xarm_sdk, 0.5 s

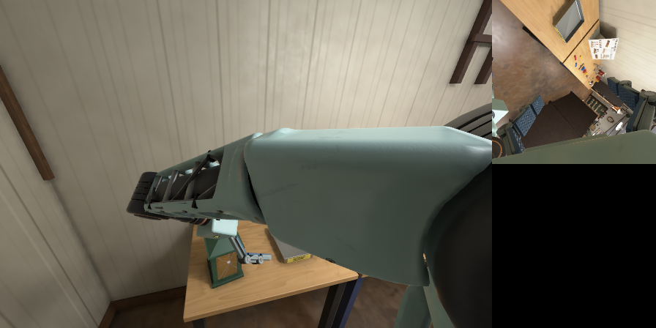R 357 83 471, 39 -73 -57, 83 0 56, 138. Base. Camera 13 135 785, 93 0 -37, 0 -100 0
arm.set_servo_cartesian([357.0, 82.9, 471.5, 135.2, 36.8, 59.1])
arm.set_gripper_position(850)
base.move(0.0, 0.0, 0.0)

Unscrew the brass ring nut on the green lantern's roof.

arm.set_servo_cartesian([389.2, 128.3, 504.7, 138.2, 8.6, 28.9])
base.move(-0.2, 0.0, 0.0)
